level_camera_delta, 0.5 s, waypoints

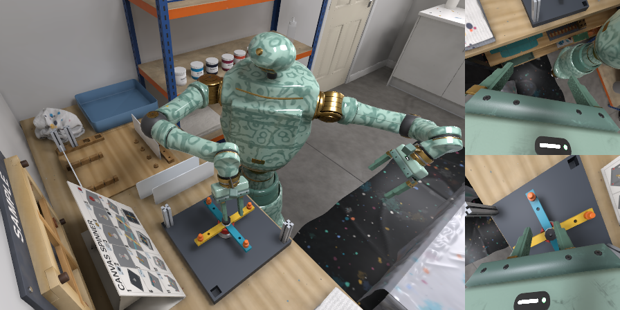R 36 767 534, 13 94 -31, -92 0 -39, 44. L 514 660 605, -56 83 -3, -7 -1 100, 110. Base. Camera 934, 3 68 73, 100 -4 0

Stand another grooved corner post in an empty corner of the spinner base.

R298500536493533499500 L500500500500500500500 B500500500
